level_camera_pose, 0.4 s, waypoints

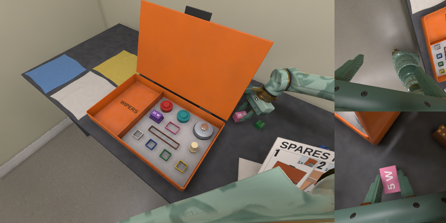R 323 562 382, -36 93 -7, -21 -1 98, 31. L -463 217 193, 0 100 0, 96 0 30, 110. Base. Head -17 54. Camera 618, 0 81 58, 100 0 0
R581641345464593493479499598031 L384554298500600500596500530110 B500500500 E500500

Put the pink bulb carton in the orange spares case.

R601607343468594492473499596029 E501500
